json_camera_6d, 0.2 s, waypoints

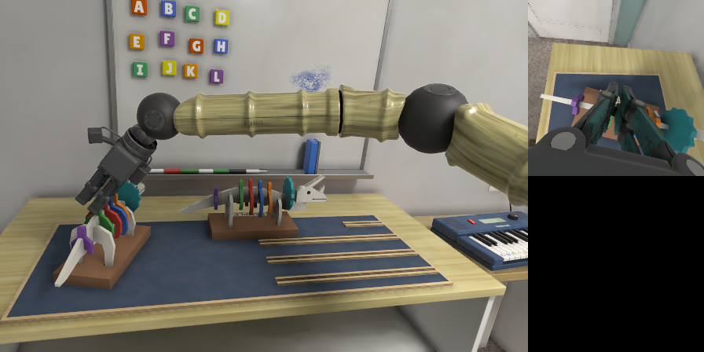R -347 47 768, -68 68 28, 6 -32 95, 7. Base. Camera 485, 8 -94 -33
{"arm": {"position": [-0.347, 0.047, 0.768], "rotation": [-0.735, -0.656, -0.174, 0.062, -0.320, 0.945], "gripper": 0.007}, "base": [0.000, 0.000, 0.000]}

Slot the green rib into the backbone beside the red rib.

{"arm": {"position": [-0.346, 0.047, 0.768], "rotation": [-0.731, -0.659, -0.174, 0.062, -0.318, 0.946], "gripper": 0.012}, "base": [0.000, 0.000, 0.001]}
